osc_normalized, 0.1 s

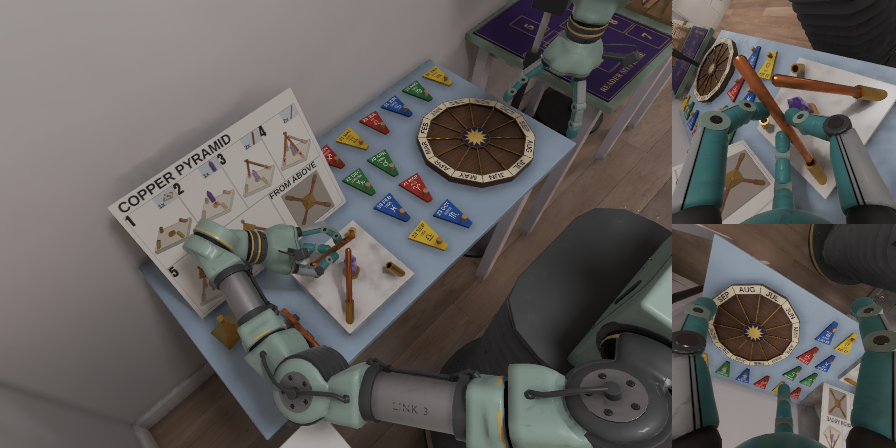R 402 -274 246, 0 0 -100, 0 100 0, 142, tips 0 -82 147, 71 41 147, -71 41 147. L 514 219 119, -37 -74 -56, -84 52 -14, 23, tips 0 9 145, 21 -13 146, -21 -14 146. Base. Camera 164 454 876, 43 -32 -84, -67 -74 -7

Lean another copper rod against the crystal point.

[0.000, 0.000, 0.000, 0.000, 0.000, 0.000, -1.00, 0.000, 0.000, 0.000, 0.000, 0.000, 0.000, 0.000, 0.000, 0.000, 0.004, 0.005, -0.009, 0.000, 0.001, -0.007, 0.89, 0.000, 0.000, 0.000, 0.000, 0.000, 0.000, 0.000, 0.000, 0.000, 0.000, 0.000, 0.000]
